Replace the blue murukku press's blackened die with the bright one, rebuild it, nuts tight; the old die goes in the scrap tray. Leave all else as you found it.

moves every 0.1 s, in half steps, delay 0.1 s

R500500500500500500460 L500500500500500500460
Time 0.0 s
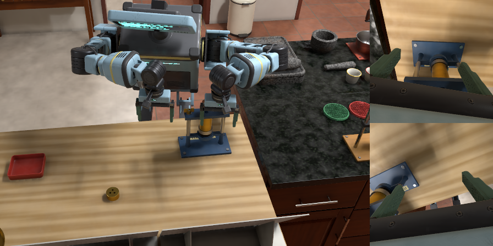C542 R479762541501600500400501505110e412719576 L539762537500600501400500504110e594720588

R500482500500500500460 L500482500500500500460
R500456500500500500460 L500454500500500500460
R500430500500500500460 L500430500500500500460
R500416500500500500468 L498416501500500500468
R500422500 L498422501e478464505
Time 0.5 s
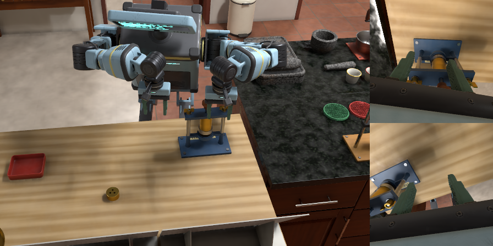C542 R479748540501600500400501505047e415713578 L539749537500600501400500504047e591715588

R501438502 L500438500
R500462500 L500462500
hold
R500498500 L500498500
R500500500
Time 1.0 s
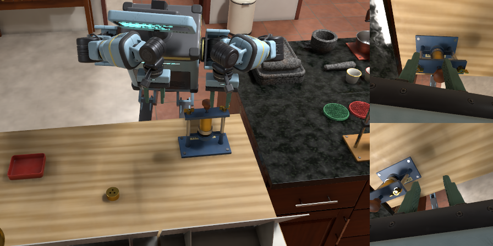C542 R479739541501600501400501505043e418709580 L539740537500600501400500504044e589711589

hold
B500499503
B499496513
B497491525
B496486538
B495483549
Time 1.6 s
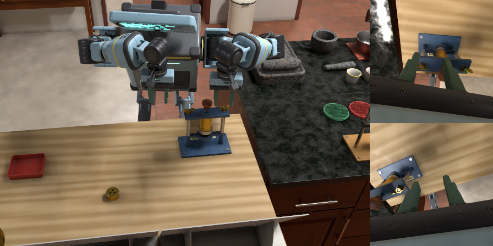C542 R485739542501600501400501498043e421709577 L545740542500600501400500497044e591711598

B494480558
B494477565
L500500500 B494474571
B494473575
B493473576
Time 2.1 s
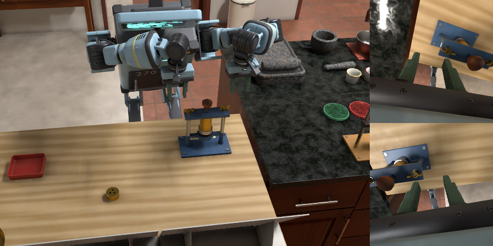C542 R504739550501600501404501473043e433709567 L562740565500600501404500472044e592711630

B493474575
B494475573
B494476568
B494479560
B495482551
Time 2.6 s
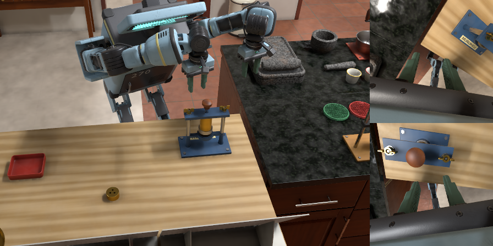C542 R521739563500600501414501449043e448709562 L573740592500600501415500448044e585711663

B496486541
B497490529
B499494516
hold
hold
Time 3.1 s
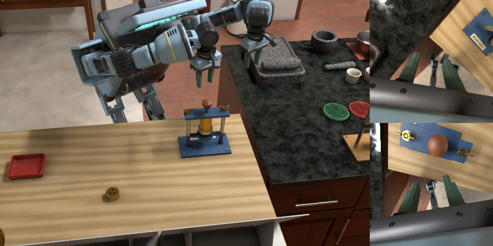C542 R526739568500600501419501441043e454709560 L575740603500600501420500440044e581711675

hold
hold
hold
hold
hold
R486504488500510500500 L483504470500510500500
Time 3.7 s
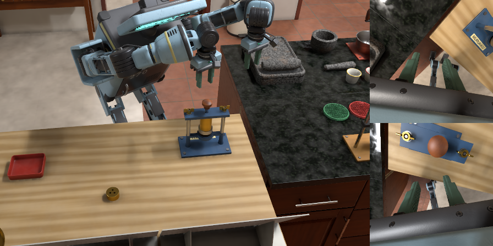C542 R526739568500600501419501441043e454709560 L575740603500600501420500440044e581711674

R470508478500518500500 L467508439500520500500
R457512465500526500500 L454510414500526500500
R452512462500530500500 L451512406500530500500
R450512463500530500500 L449512405499532498500e452498411
R450512463498530501500 L451512406499530498500e443498413
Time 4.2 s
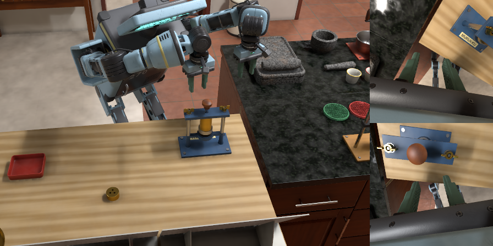C542 R516742561501600501409501459043e442711552 L565742584499600501409500459044e572710654

R452512462498530501500 L449512405499530498500
R454512465500530500500 L452512408497530500500
R463510470500524500500 L459510423498524501500
R474508480500516500500 L469506443500518500500
R485504491500508500500 L483504470499510498500
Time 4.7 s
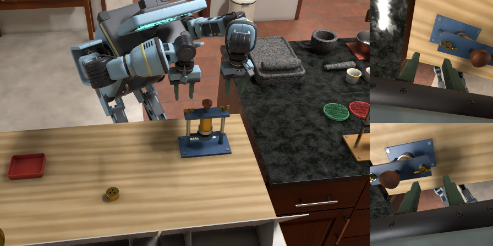C542 R505745552500600500401500484043e431712546 L553745560500600501401500483044e555713632

hold
hold
hold
R498528517501502502500e498502497 L501528520
R498554532 L497558541
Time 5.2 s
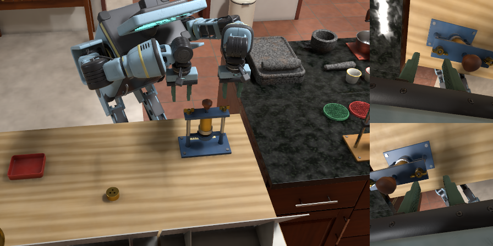C542 R504746552500600500401500486043e430713546 L552746558500600500401500486044e557714633

R501558530 L500564536
R500550513 L501554514
R497536500 L498538501
R498522497 L499524498
R491508492 L490510490
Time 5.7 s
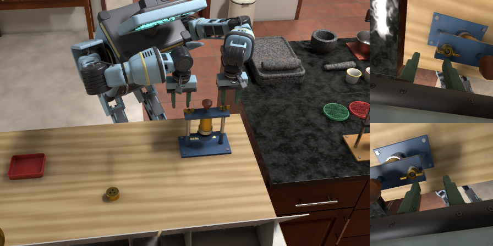C542 R503759556500600500401500487043e429717543 L551760564500600500401500486044e565719638

R479502481 L478502479
R482500468 L482500468
R496500463 L494500461
R510500461 L510500461498498501500
R517500461 L518500462
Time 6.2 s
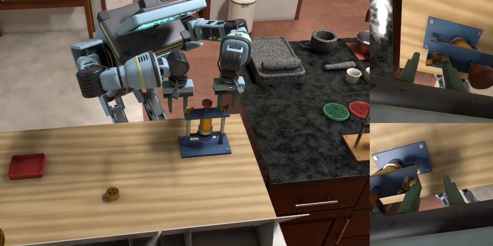C542 R501759550500600501401500486043e426719542 L549760557500600500401500486044e558720631

R529500472 L530500473
R539500492e537492514 L539500492
R538500513 L540500514
R531500529 L531500532
R516500539 L516500539e540484540
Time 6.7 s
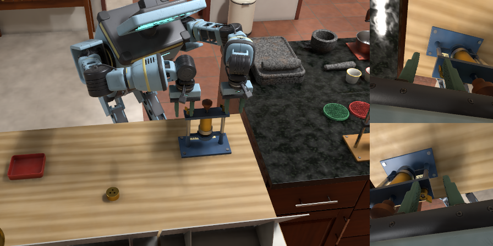C542 R508759547499600500401499487043e434718544 L556760555500600500401499485044e559721631

R501498540 L502500537e534488537
R487498538 L489498537e529490533
R477500536 L477498536
R468500521 L466498522
R460498501 L457500501
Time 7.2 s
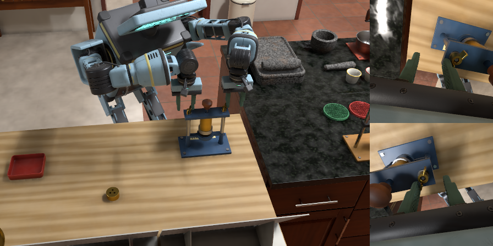C542 R507759556500600500401500487044e431717544 L555760564500600499401500485044e566718640

R465498482 L464500480
R477498468 L475500466
R490500459 L490500459
R502500458 L500500459
R514502460 L514500463
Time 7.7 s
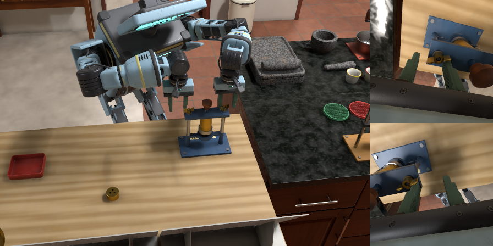C542 R501759550500600500401500486043e426719542 L549760558500600500401500485044e559719632

R526502469 L528500470
R537500488 L538500487
R542500508 L542500505
R533500522 L534500524
R517500535 L519500536
